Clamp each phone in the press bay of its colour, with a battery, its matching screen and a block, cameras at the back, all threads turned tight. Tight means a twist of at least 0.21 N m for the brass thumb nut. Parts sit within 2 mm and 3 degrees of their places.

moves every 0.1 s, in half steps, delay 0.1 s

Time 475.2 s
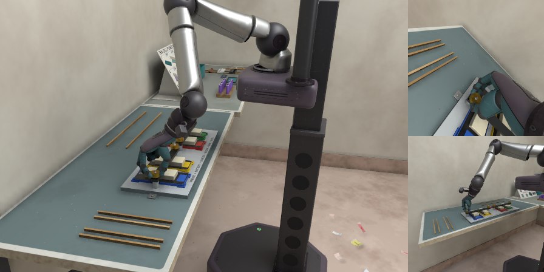C523 R463630479500600500400500501019t511529624i523559624m506565625r490542556l478541551e480515544

Rt513533486r499501500
R502498502500500500500
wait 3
R502498502500500500500
hold
hold
Rt512533486
hold
Rt507517495i499494498m499489496
Rt499500500i500499500m500499500
Rt500498500i500502500m500502500
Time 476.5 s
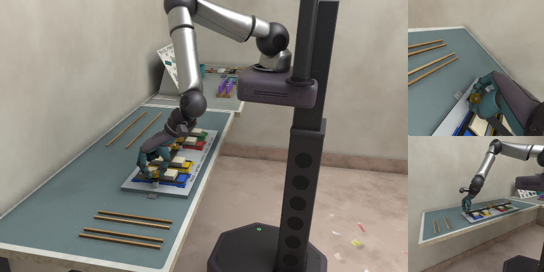C523 R463630479500600500400500499021t513527624i523560625m506566626r490543556l478541551e480515544

Rt500496500i500504500m500504500
Rt501491499i500512500m500510499r500499502l500499502
Rt501491500i500514500m500510499r500500504l500499504
Rt501495501i500510501m500504500r500499504l500499503
Rt501499501i500504501l501499505
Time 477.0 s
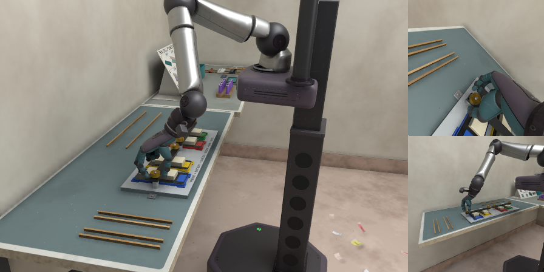C523 R463630479500600500400500500043t514517624i523575625m506577625r490542560l478540554e480515544

R502488502500502500500t501501500r501497504
R502468502l501499504
R503454504r500499504l500500502
R502452502l500500501
R503464504
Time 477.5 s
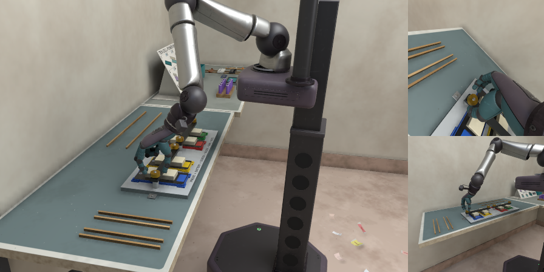C523 R463625479500600500400500501042t515519624i523575626m506575625r490540565l478539559e481513544

R502478502
hold
hold
hold
hold
R504476501t500488500i500512500m500512500
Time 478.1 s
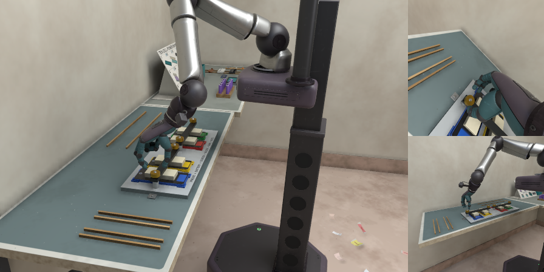C523 R463622479500600500400500501042t515519624i523575626m506575625r490540565l478539559e482509546

R508448498t500486500i500514500m500514500
R515408495
R523380493e536426525
R527370492e540422529
R525380493e538432527
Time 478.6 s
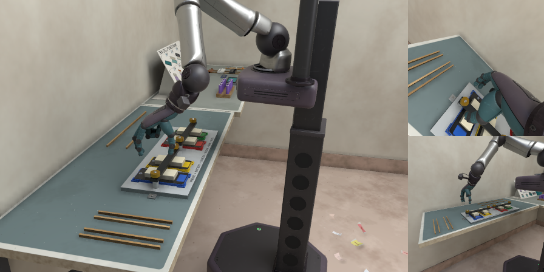C523 R466606478500600499400500501069t515505624i523589626m506589625r490540565l478539559e487498550

R520408496502500500500
R512434498
R506460501
R502476502
R502488502
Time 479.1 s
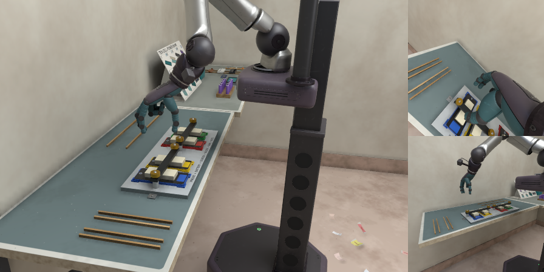C523 R468593477500600500400500501069t515505624i523589626m506589625r490540565l478539559e492491553

hold
hold
hold
hold
hold
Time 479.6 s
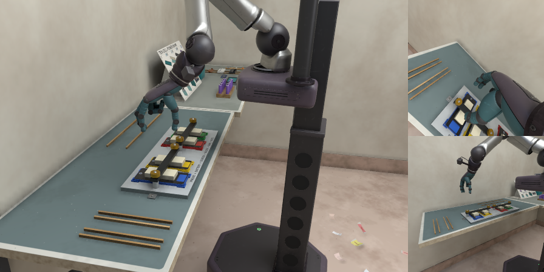C523 R468592477500600500400500501069t515505624i523589626m506589625r490540565l478539559e492490553

hold
hold
hold
hold
hold
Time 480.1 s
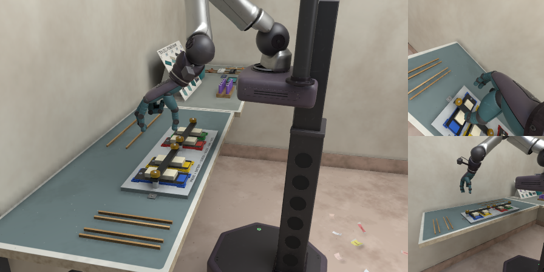C523 R468592477500600500400500501069t515505624i523589626m506589625r490540565l478539559e492490553

done
